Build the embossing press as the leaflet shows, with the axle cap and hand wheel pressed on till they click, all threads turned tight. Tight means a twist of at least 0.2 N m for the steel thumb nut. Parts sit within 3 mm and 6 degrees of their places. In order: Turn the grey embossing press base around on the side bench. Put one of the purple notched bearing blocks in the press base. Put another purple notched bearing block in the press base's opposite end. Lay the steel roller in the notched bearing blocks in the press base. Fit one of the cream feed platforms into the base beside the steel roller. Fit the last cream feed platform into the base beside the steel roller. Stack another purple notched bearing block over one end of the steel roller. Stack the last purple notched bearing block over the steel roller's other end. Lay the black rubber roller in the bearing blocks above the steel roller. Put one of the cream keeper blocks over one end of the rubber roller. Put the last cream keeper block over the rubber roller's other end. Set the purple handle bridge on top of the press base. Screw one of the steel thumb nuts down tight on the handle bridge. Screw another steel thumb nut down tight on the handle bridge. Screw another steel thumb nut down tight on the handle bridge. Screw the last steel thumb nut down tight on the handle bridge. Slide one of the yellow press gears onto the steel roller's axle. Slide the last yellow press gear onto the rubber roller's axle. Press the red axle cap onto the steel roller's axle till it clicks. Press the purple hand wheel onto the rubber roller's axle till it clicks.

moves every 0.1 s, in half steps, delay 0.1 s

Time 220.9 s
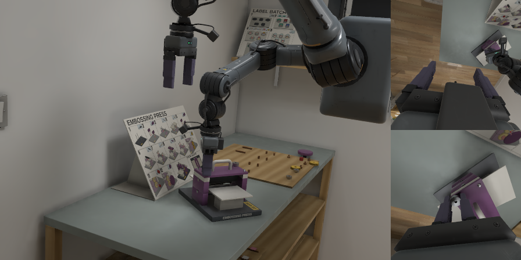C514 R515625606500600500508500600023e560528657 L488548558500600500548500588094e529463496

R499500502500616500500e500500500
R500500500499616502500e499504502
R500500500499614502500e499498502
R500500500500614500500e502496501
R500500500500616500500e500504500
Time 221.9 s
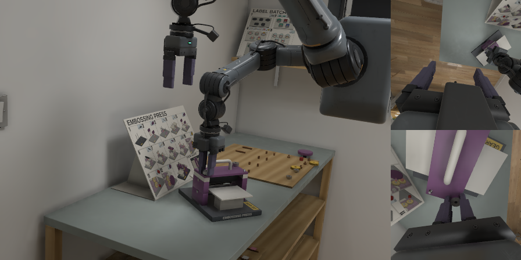C514 R515626607500600500583500444022e560528657 L488548558500600500548500588094e529463496

R498500499500614500500e502504501
R498500499499616502500
R498500499499608502512
R497500501500566500500
R497500501500522500500
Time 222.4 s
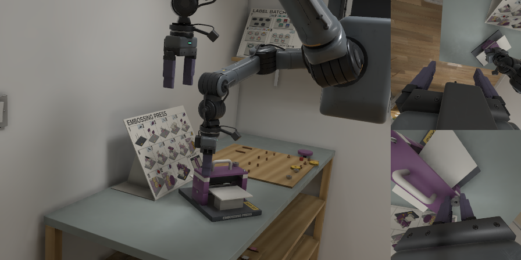C514 R515626606500600500484500401022e560532658 L488548558500600500548500588094e529463496

hold
R503500499500492500500
R503500499500450500500e498480499
R500500500500408500500
R500500500500388500500
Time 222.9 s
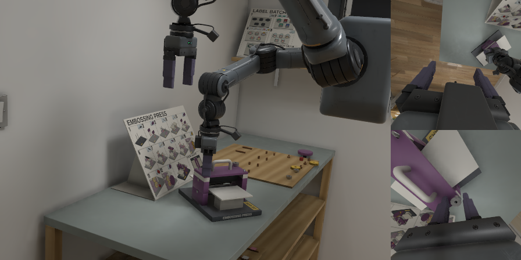C514 R515626607500600500506500400034e560531658 L488548558500600500548500588094e529463496

R500500500500386500500e493464490
R500498500500386500500
R500498500501384498500
R500500500501384498500e496462480
R500500500500386500500
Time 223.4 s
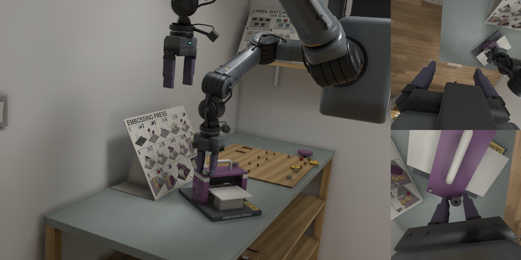C514 R515626606500600500592500460034e559522655 L488548558500600500548500588094e529463496

R500500500500386500500
R502500501500384500500e500486491
R500498500500384500500e501496503
R500500500500386500500e500500500
R500500500501386498500e499504502
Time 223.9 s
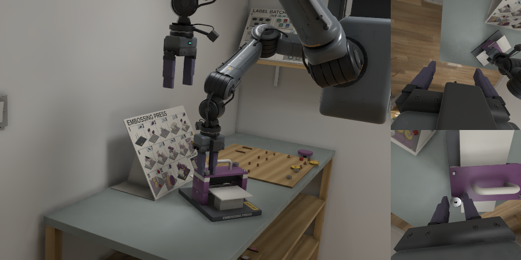C514 R515625606499600500577500563034e558515652 L488548558500600500548500588094e529464496

R500500500500386500500e500504500
R500502500500386500500e500500500
R499500502500384500500e501498503
R500500500500384500500e500500500
R500500500500386500500e500500500
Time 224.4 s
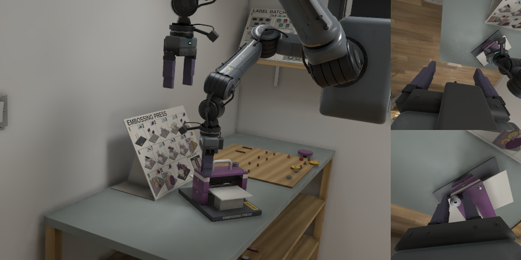C514 R515626607500600500479500598034e558516652 L488548558500600500548500588094e529464496

R498500499500386500500e500502500
R502500501501384498500e500500500
R500498500500384500500e500498496
R498500499500384500500e500500500
R500500500500386500500e500500500
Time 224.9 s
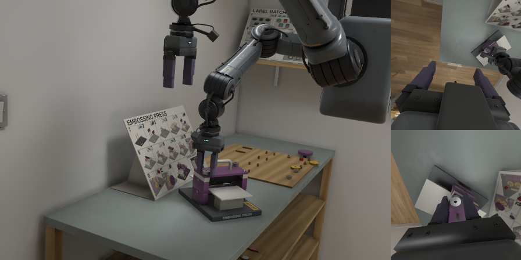C514 R515625606500600500403500525034e558515652 L488548558500600500548500588094e529463496

R500500500500386500500e500492496
R500500500500384500500
R500500500500392500466
R500500500500434500500
R500500500500478500500
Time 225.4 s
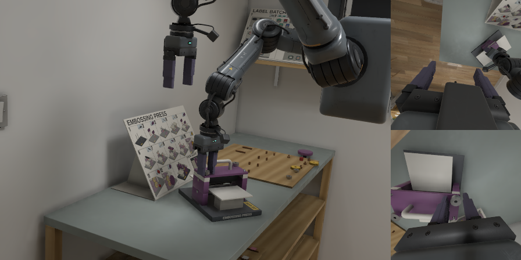C514 R515626606499600500424499435034e558511649 L488548558500600500548500588094e529463496

hold
hold
hold
hold
hold
R500500500500546500500
